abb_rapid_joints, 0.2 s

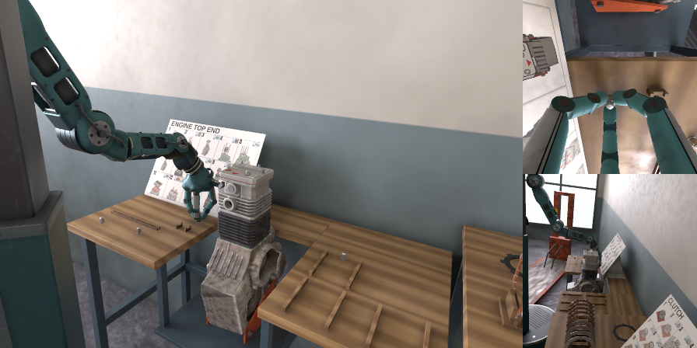R joints 50 22 58 -26 -47 -138, 358 -387 21, 0 0 -100, -17 98 0, 9, tips 0 -12 152, 11 6 152, -12 7 152. Torso joints 762. Base. Camera -592 -230 485, 89 -33 -32, -34 -94 4
MoveAbsJ [50.0,22.2,57.5,-26.3,-46.6,-137.5], vmax, fine, tool0;
g_MoveTo 9.0;
Set_thumb [0.0,-12.1,151.8];
Set_index [10.6,6.1,151.9];
Set_middle [-12.1,7.0,151.9];
Set_torso [761.6];
Set_base [0.0,0.0,0.0];

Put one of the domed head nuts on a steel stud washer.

MoveAbsJ [50.0,21.1,63.5,-24.5,-51.1,-140.3], vmax, fine, tool0;
g_MoveTo 0.0;
Set_thumb [0.0,-4.7,148.3];
Set_index [-0.3,0.0,146.0];
Set_middle [-1.0,0.7,145.9];
Set_base [-0.3,0.0,0.0];
